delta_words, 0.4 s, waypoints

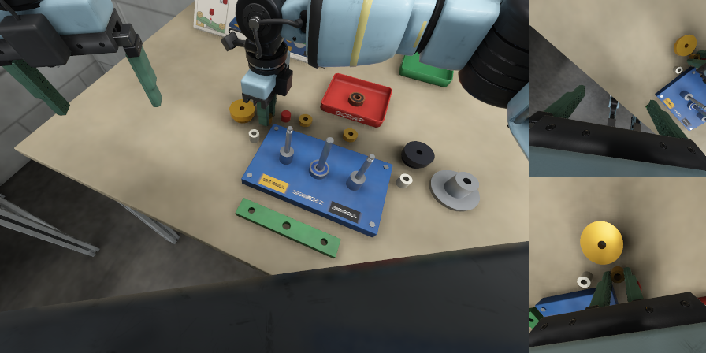R 5 383 377, 1 100 0, 42 0 91, 23. L -205 218 242, 0 100 0, 99 0 13, 110. Camera 403, 0 86 50, 100 0 0

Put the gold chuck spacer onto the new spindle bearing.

R right 56 up 103 near 83 tipaway 0 close 11 L right 0
